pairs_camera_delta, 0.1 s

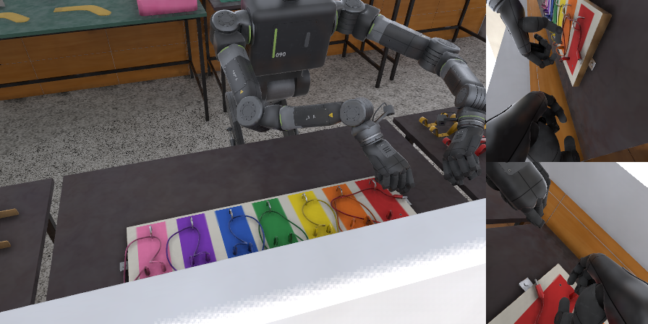R 381 72 959, 15 86 50, 54 35 -76, 12, tips 18 28 107, 17 66 108, 6 44 74, -10 40 66, -22 39 59. L 569 55 947, 33 94 -2, 89 -31 34, 13, tips 18 -27 106, 18 -66 108, 6 -44 74, -10 -40 66, -21 -40 59. Base. Camera 748, -1 -76 -65

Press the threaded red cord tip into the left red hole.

R: position x=+3 y=-2 z=+4 rotation rx=+5.6 ry=+8.4 rz=-0.7 grip=+1 thumb thumb_x=+0 thumb_y=+0 thumb_z=+0 index index_x=+0 index_y=+0 index_z=+0 middle middle_x=+0 middle_y=+0 middle_z=-1 ring ring_x=+0 ring_y=+0 ring_z=+0 little little_x=+1 little_y=+0 little_z=-1 | L: position x=+0 y=+0 z=+0 grip=-1 thumb thumb_x=+0 thumb_y=+0 thumb_z=+0 index index_x=+0 index_y=+0 index_z=+0 middle middle_x=+0 middle_y=+1 middle_z=-1 ring ring_x=+0 ring_y=+0 ring_z=+0 little little_x=+0 little_y=+0 little_z=+0 | base forward=+0 left=+0 turn_left=+0.0
